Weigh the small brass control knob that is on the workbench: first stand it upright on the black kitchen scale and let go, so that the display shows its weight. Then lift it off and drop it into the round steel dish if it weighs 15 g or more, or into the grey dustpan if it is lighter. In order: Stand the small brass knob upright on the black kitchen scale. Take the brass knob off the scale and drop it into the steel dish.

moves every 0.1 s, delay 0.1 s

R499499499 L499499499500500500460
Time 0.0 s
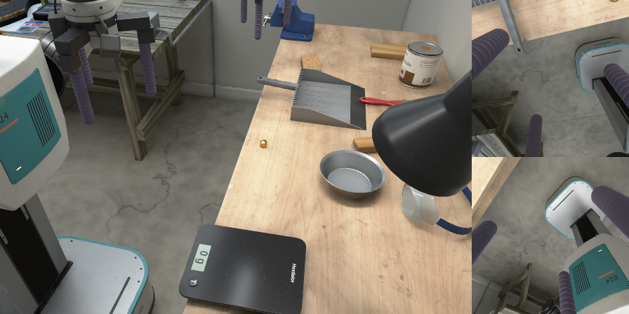C540 R450582388500600500477500403116e384543320 L518596501500600500477500403116e434557545

L499503495500502500460
L499509488500506500460
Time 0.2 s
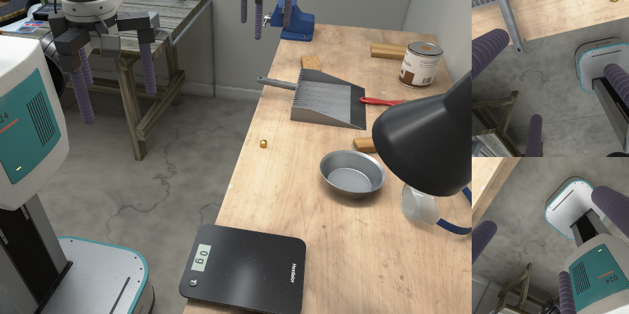C540 R450581388500600500477500403116e384543320 L519596501500600500477500403111e434557545

L499516480500511500460
L499522473500514500475
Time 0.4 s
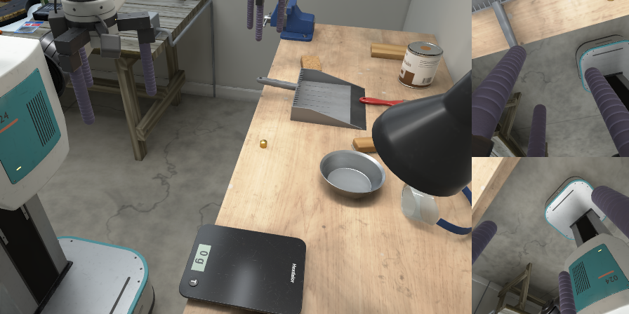C540 R450581388500600500477500403116e384543320 L519599498500600500471500404070e435557545

L500526468500515500500
L500529465500515499500e518512493
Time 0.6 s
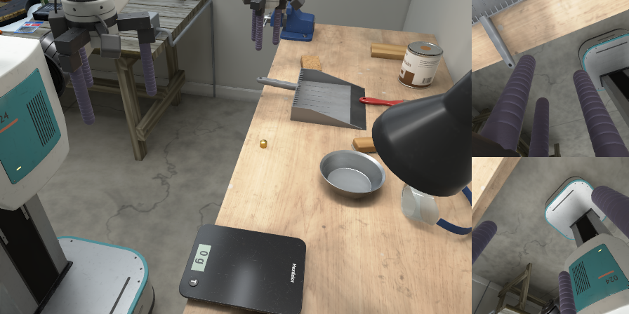C540 R450581388500600500477500403116e384543320 L519605491500600500460500408050e437559544

L500531464500515499500e520514492
L500532464500515500500e520513490
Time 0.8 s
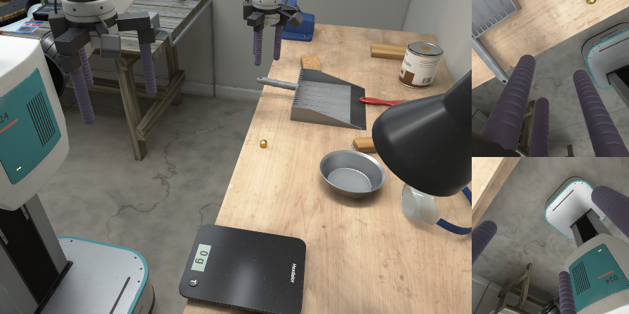C540 R450582388500600500477500403116e384543320 L519612483500600500449500414050e440561543

L499533464499515500500
L500534465499515500500
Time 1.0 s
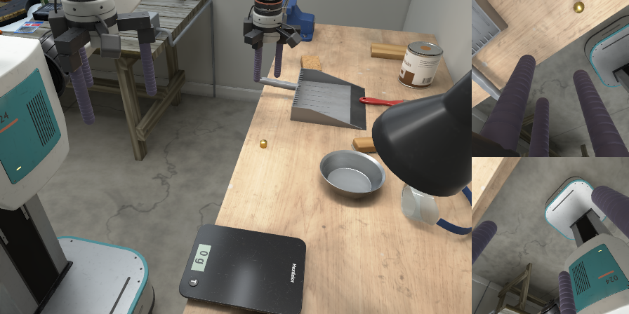C540 R450581388500600500477500403116e384542320 L519620475500600501440500420050e445564540

R498500500 L500533467499515500500
L500532470499515499500e518515487
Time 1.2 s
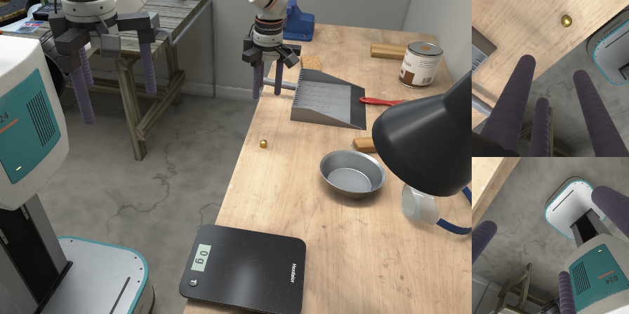C540 R450581388500600500477500403116e384542320 L519627468499600501431500428050e449566538

L499529476500515499500e517517490
L499526482500515500500
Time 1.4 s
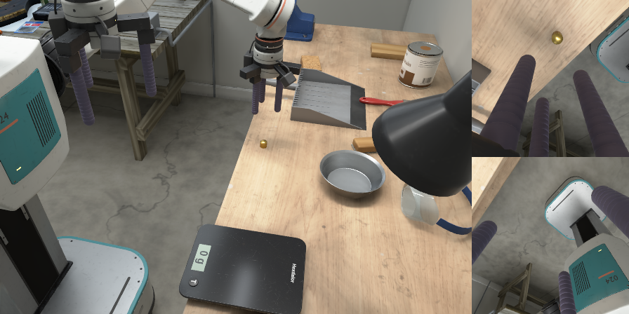C540 R450582388500600500477500403116e384543320 L520635461500600501423500437050e453569535

L500521487499513500500
L499517492499510499500
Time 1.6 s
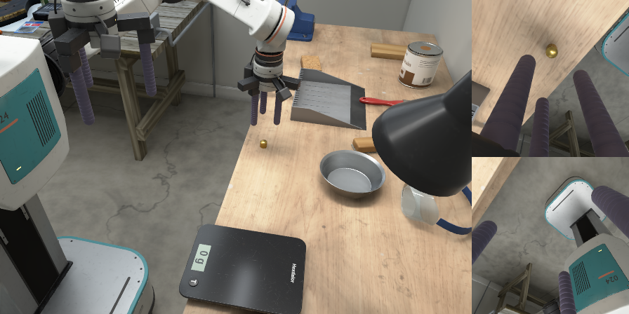C540 R450582388500600500477500403116e384542320 L520641458499600501416500446050e456572533

L499510496499507499500
hold
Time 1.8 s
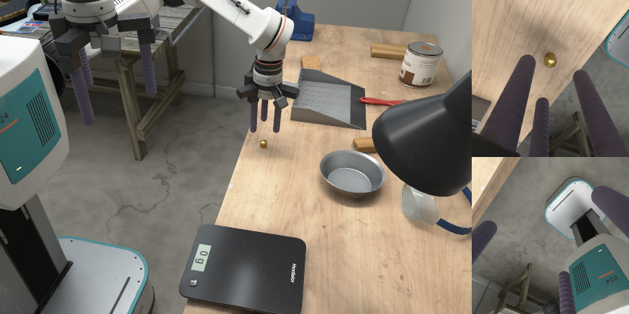C540 R450582388500600500477500403116e384542320 L520644456500600500412500452050e457574532

L499499500500500500500
hold
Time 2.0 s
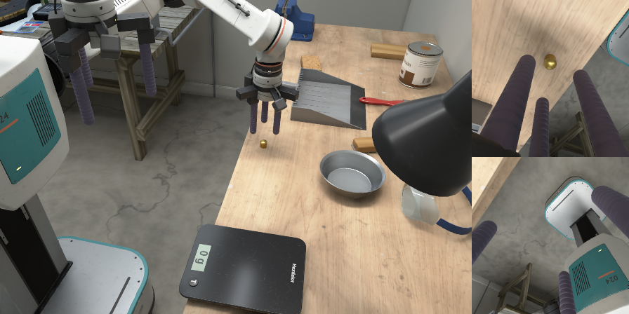C540 R450582388500600500477500403116e384542320 L520644456500600500412500453050e458575532

hold
hold
L498499500
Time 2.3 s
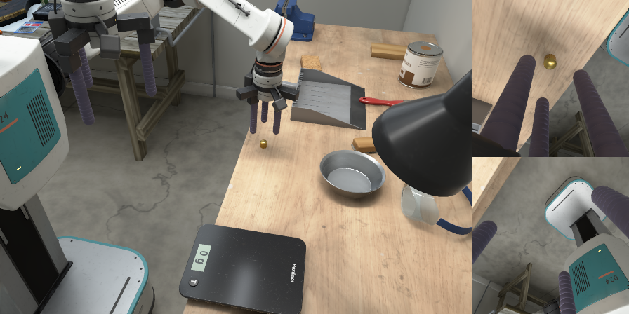C540 R450582388500600500477500403116e384542320 L520644456500600500412500453050e458575532

hold
L498498500
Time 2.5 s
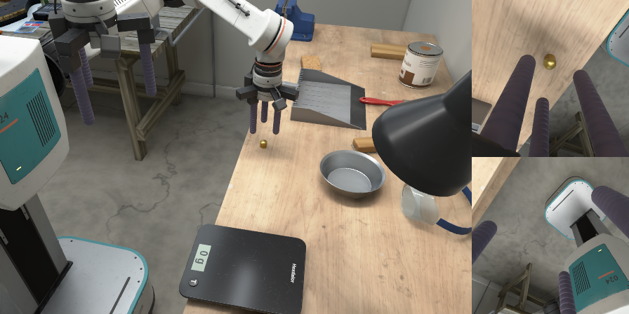C540 R450582388500600500477500403116e384542320 L520644456500600500412500453050e457575532

hold
hold
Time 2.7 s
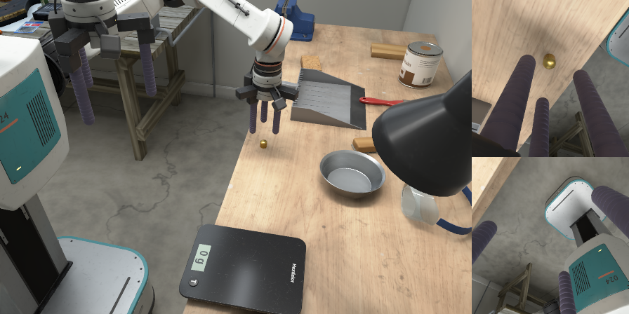C540 R450582388500600500477500403116e384542320 L519644456500600500412500453050e457575532

L499501500
L499509500
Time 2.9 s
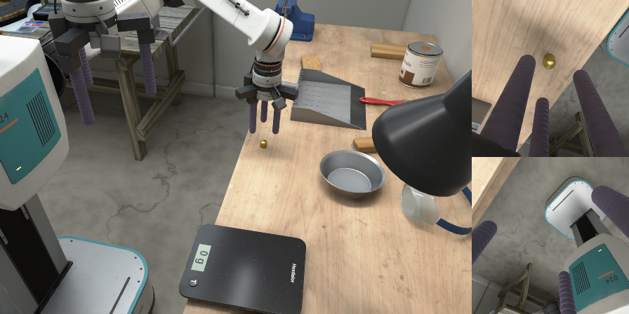C540 R450582388500600500477500403116e384542320 L519644456500600500412500453050e457575532

L499517500
L500521500e506512500
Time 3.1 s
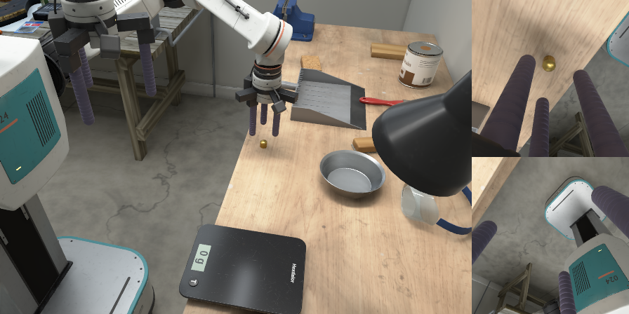C540 R450582388500600500477500403116e384542320 L519647456500600500412500453050e458575532

L500521500e506513500
L499517500e505510499
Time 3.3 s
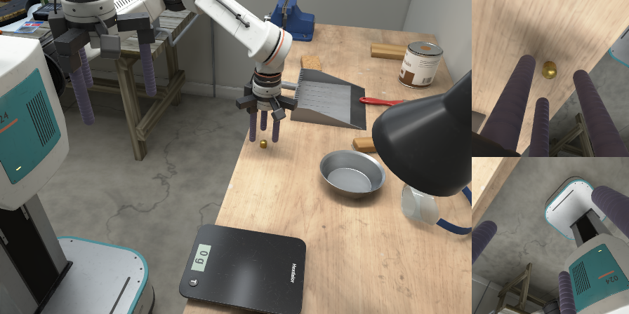C540 R450582388500600500477500403116e384542320 L520652456500600500412500453050e459578533

L499511500
L499505500
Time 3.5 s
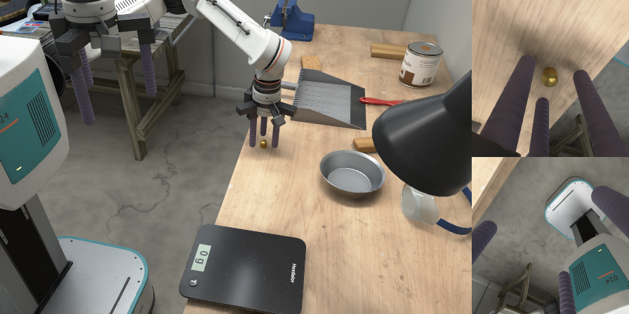C540 R450582388500600500477500403116e384543320 L520656456500600500412500453050e459580533

hold
hold
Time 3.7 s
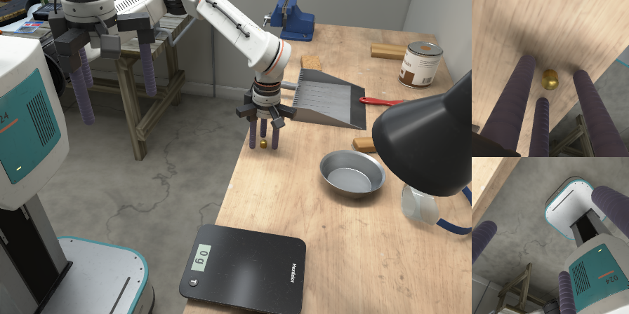C540 R450582388500600500477500403116e384542320 L520657456500600500412500453050e460580533

L499498500500500500462
hold
hold
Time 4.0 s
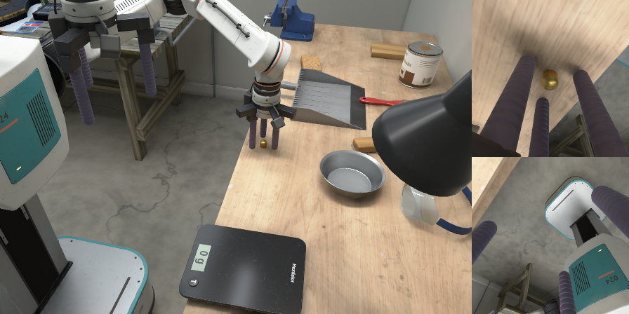C540 R450582388500600500477500403116e384542320 L520657456500600500412500453048e460580533

L499499499
hold
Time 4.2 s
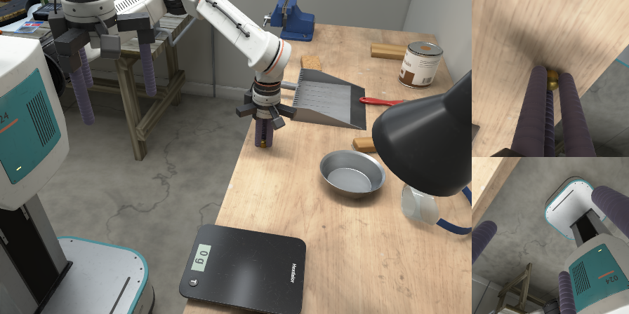C540 R450582388500600500477500403116e384542320 L520657456500600500412500453017e460580533

hold
L499497500500500500493
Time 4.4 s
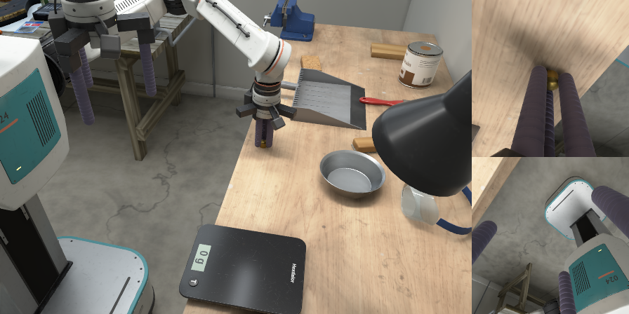C540 R450582388500600500477500403116e384542320 L520657456500600500412500453017e460580533

L499489500500500500504
L499479498500501500500
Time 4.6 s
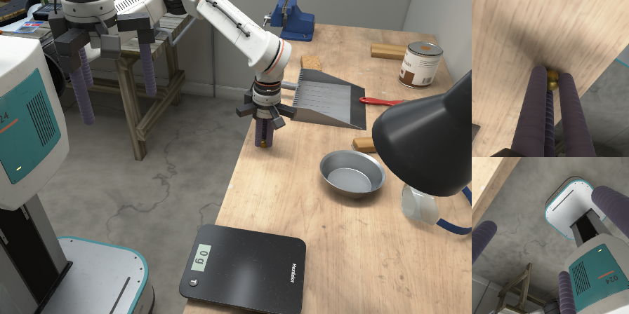C540 R450582388500600500477500403116e384542320 L520656456500600500412500453017e460580533

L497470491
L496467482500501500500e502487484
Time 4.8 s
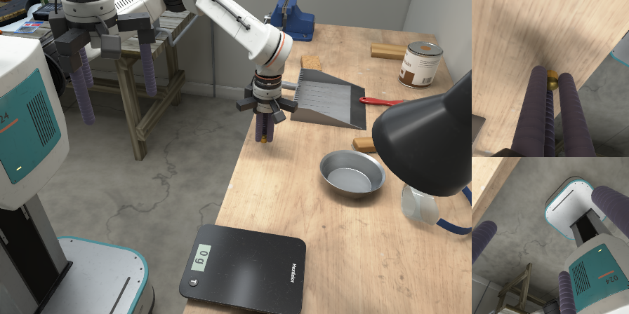C540 R450582388500600500477500403116e384542320 L520651455500600500411500454017e459578533

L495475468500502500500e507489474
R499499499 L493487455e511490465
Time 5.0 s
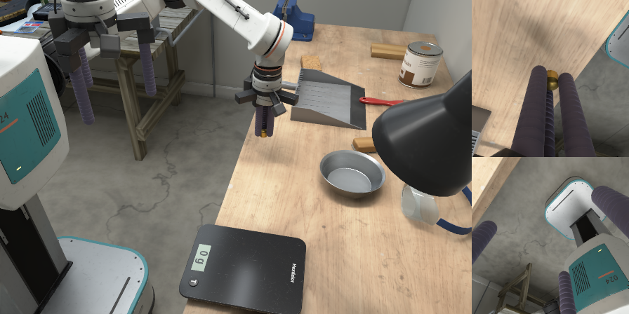C540 R450582388500600500477500403116e384543320 L519644450500600500411500454017e459575530

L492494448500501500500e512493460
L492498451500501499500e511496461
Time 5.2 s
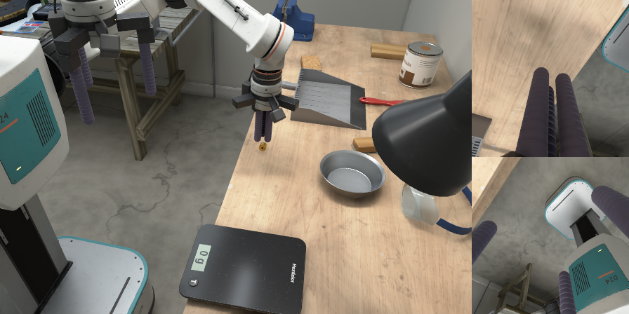C540 R450581388500600500477500403116e384542320 L517642439499600500411499455011e461572522

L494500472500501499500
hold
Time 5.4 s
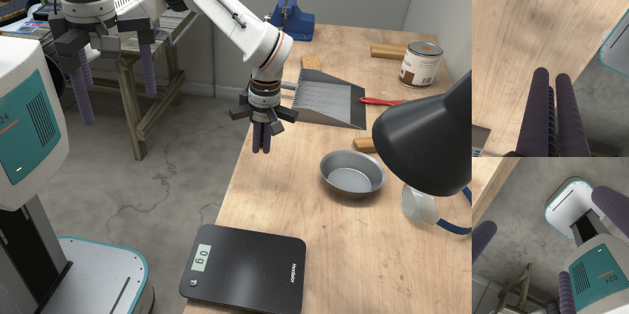C540 R450582388500600500477500403116e384543320 L516642429500600501410500456011e463571513

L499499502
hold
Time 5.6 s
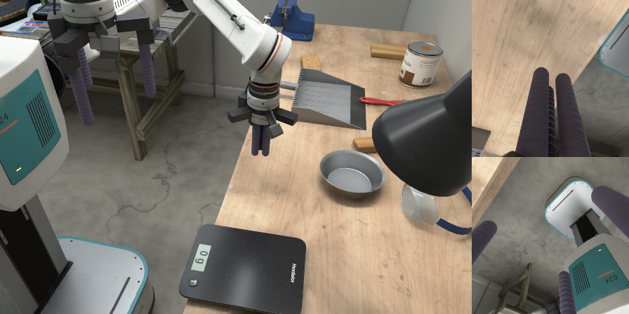C540 R450582388500600500477500403116e384543320 L516642429500600501410500456011e463571512

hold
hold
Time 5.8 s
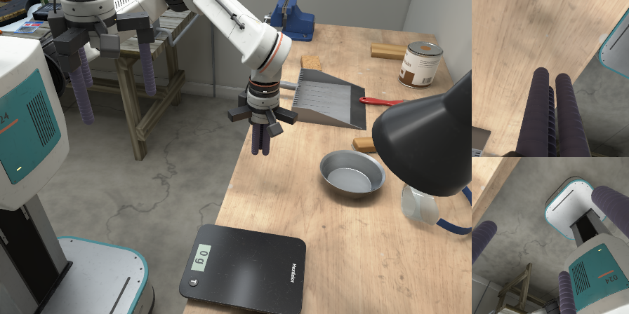C540 R450581388500600500477500403116e384543320 L516642429500600500410500456011e463571512

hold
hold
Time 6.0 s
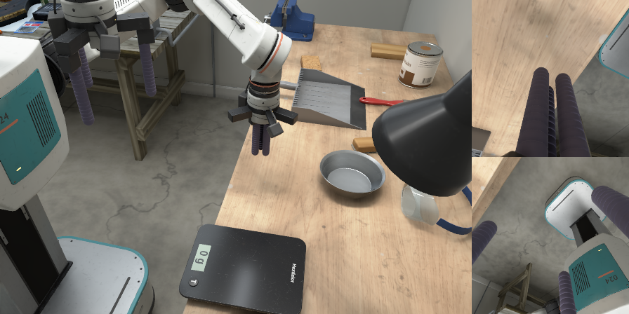C540 R450582388500600500477500403116e384543320 L516642429500600500410500456011e463571512

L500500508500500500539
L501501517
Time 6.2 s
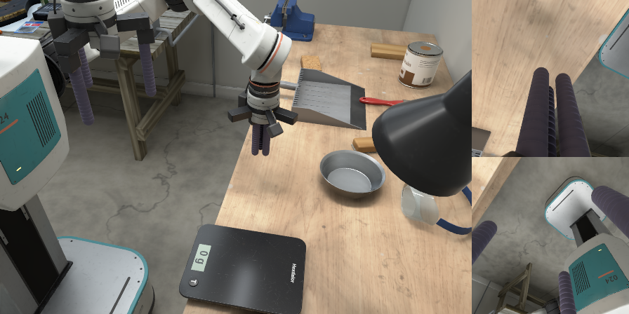C540 R450582388500600500477500403116e384543320 L516642429500600500410500456011e463571512

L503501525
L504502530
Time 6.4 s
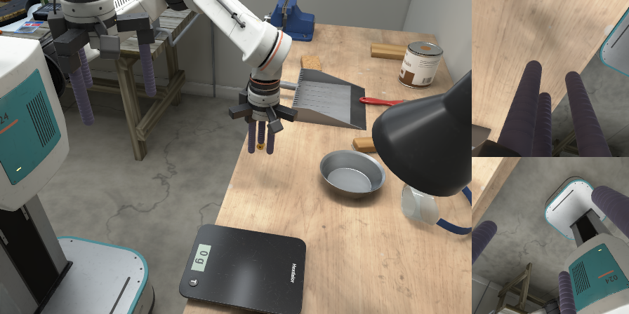C540 R450582388500600500477500403116e384543320 L516642434500600500410500457047e463571515

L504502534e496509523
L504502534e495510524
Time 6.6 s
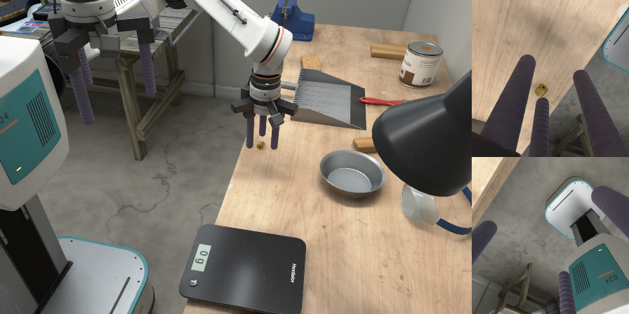C540 R450582388500600500477500403116e384543320 L518643441500600500410500456050e461571520

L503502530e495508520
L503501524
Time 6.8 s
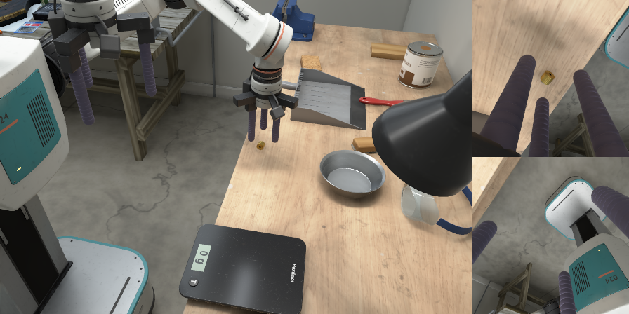C540 R450581388500600500477500403116e384543320 L519644448500600500410500456050e460574526

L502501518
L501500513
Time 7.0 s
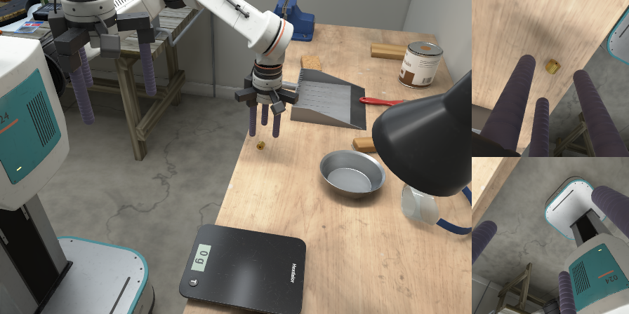C540 R450581388500600500477500403116e384543320 L520644453500600500410500456050e459575530

L500500507
hold
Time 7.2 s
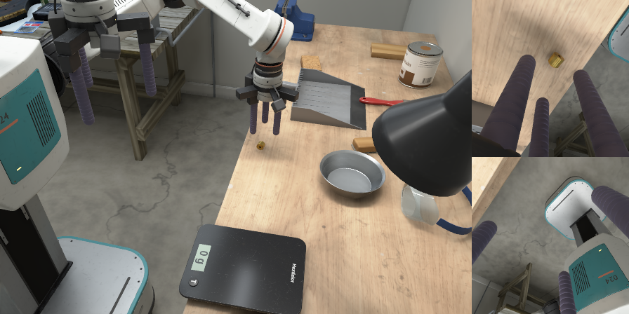C540 R450582388500600500477500403116e384543320 L520644456500600500410500456050e458575532

hold
hold
L496502507
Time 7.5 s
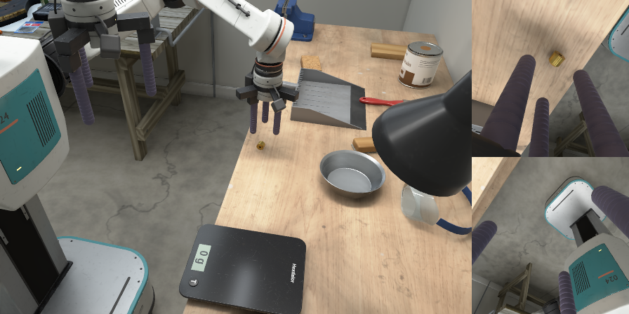C540 R450582388500600500477500403116e384543320 L520645456500600500410500456050e458575532

L494506514
L495508513
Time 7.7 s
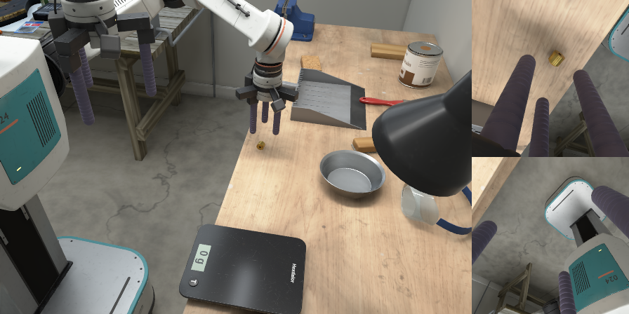C540 R450582388500600500477500403116e384543320 L519645457500600500410500456050e457576533

L496509508
L497506503
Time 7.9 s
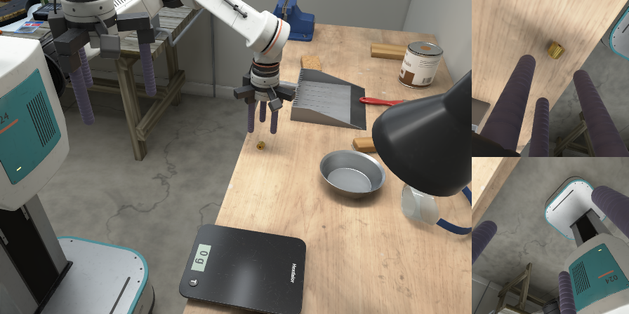C540 R450581388500600500477500403116e384543320 L519647460500600500410500456050e456577536

hold
hold
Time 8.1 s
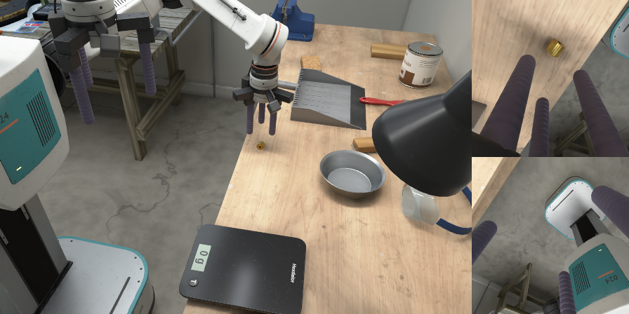C540 R450581388500600500477500403116e384543320 L518649461500600500410500456050e456577537

hold
L499504500
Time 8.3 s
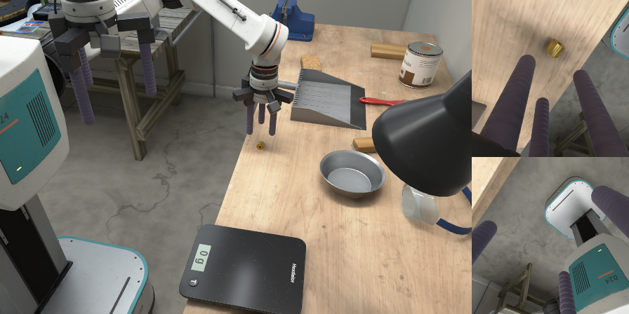C540 R450582388500600500477500403116e384543320 L518649461500600500410500456050e456577537

L499510500e504509500
L500510500
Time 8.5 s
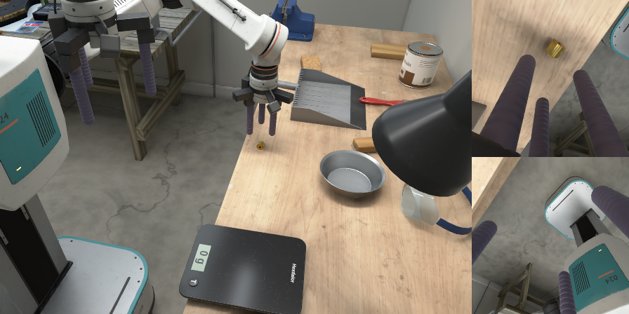C540 R450581388500600500477500403116e384543320 L518650461500600500410500456050e456578537

L500506500
L499503500
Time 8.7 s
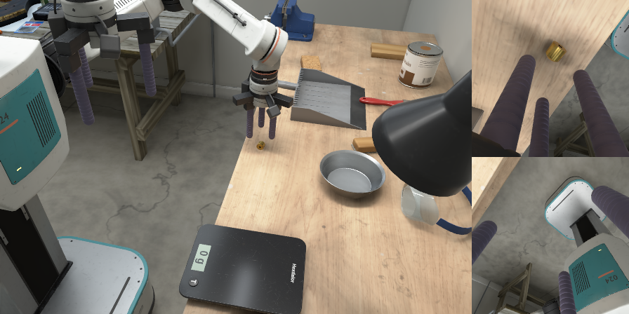C540 R450582388500600500477500403116e384543320 L518652461500600500410500456050e457580537

L498501500500500500500
hold
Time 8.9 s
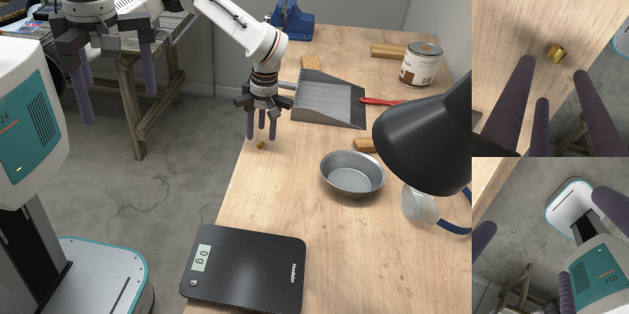C540 R450582388500600500477500403116e384543320 L518653461500600500410500456050e457580537

L498501498
L495503491
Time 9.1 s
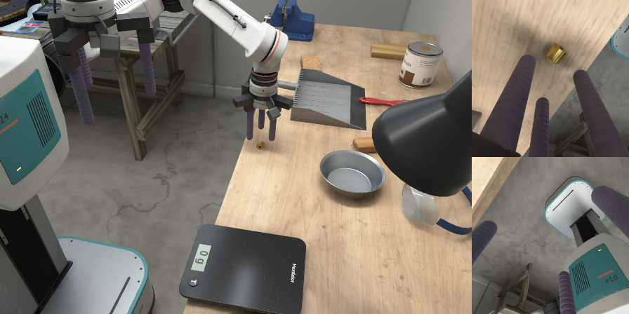C540 R450581388500600500477500403116e384543320 L518653461500600500410500456050e457580538

L492504483
L492505482
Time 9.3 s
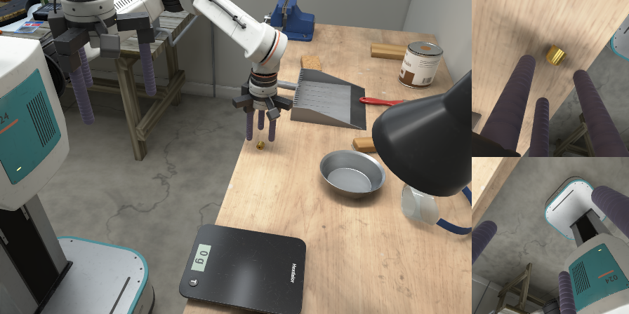C540 R450581388500600500477500403116e384543320 L517653459500600500410500456050e457580537

L493503484
L494492487
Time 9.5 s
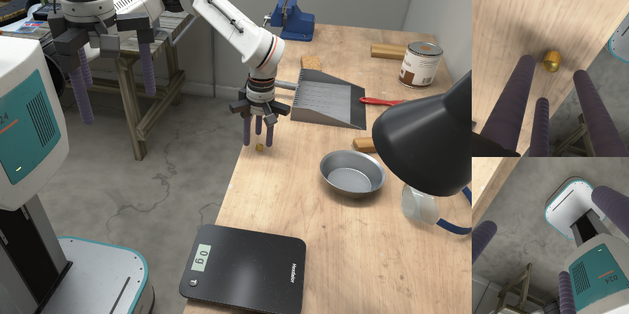C540 R450582388500600500477500403116e384543320 L516655455500600500410500456050e458579534

L495481491e501494494
L498476499e499494498
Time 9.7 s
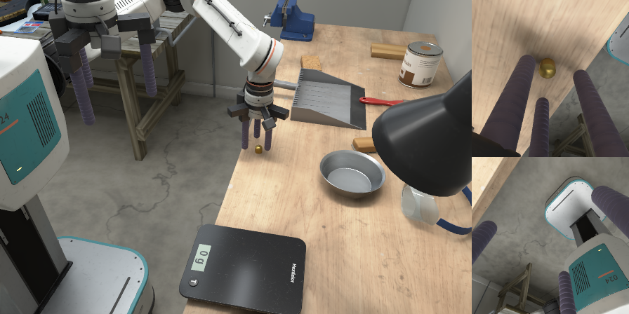C540 R450582388500600500477500403116e384543320 L515654452500600500410500456050e459578532

L501477504e497493499
L504484499e501495493
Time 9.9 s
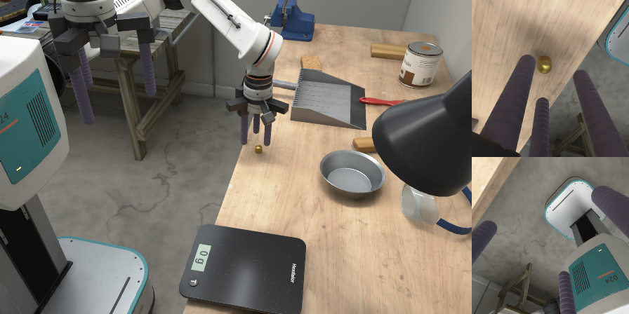C540 R450581388500600500477500403116e384542320 L514649452500600500410500456050e458576532

L506492492
L503497493
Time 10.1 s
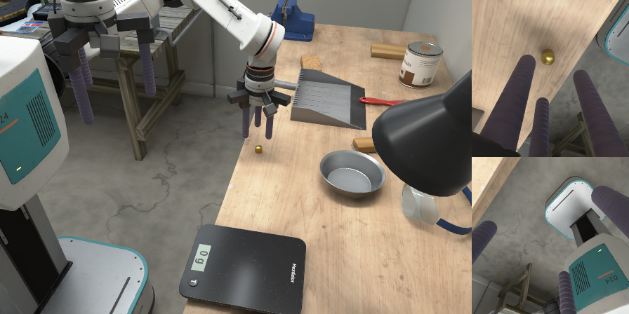C540 R450581388500600500477500403116e384543320 L515645452500600500410500456050e458575531

L500498497
hold
